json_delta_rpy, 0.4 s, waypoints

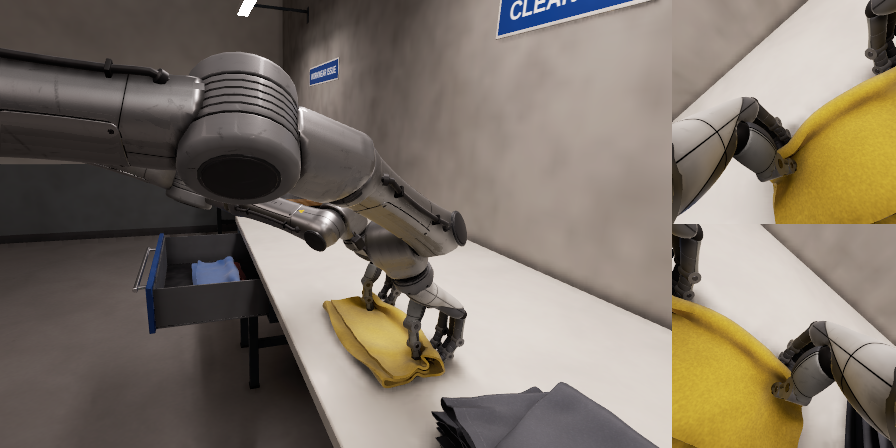R 811 -105 840, -9 0 -100, 100 0 -9, 19, tips 15 29 134, 25 65 136, 6 63 136, -12 58 132. L 812 87 840, -9 0 -100, -100 1 9, 18, tips 15 -28 135, 26 -63 137, 7 -63 136, -12 -56 132. Base. Camera 432 -650 1227, 33 91 -24, 94 -34 3

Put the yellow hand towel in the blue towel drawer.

{"right": {"position": {"x": -2.4, "y": 0.0, "z": -6.3}, "rotation": {"roll": -0.1, "pitch": -0.1, "yaw": 0.0}, "grip": 0.00, "thumb": {"thumb_x": 0.1, "thumb_y": 1.6, "thumb_z": 0.2}, "index": {"index_x": -0.5, "index_y": -7.2, "index_z": -0.4}, "middle": {"middle_x": 0.1, "middle_y": -9.0, "middle_z": -0.6}, "ring": {"ring_x": -0.1, "ring_y": -6.3, "ring_z": -0.9}}, "left": {"position": {"x": -3.0, "y": 0.6, "z": -5.4}, "rotation": {"roll": 0.0, "pitch": 0.0, "yaw": 0.1}, "grip": 0.02, "thumb": {"thumb_x": 0.1, "thumb_y": -2.3, "thumb_z": 0.0}, "index": {"index_x": -1.0, "index_y": 1.2, "index_z": -1.4}, "middle": {"middle_x": 0.2, "middle_y": 9.9, "middle_z": -0.4}, "ring": {"ring_x": 0.0, "ring_y": 4.3, "ring_z": -1.3}}, "base": {"forward": 0.0, "left": -0.1, "turn_left": 0.0}}
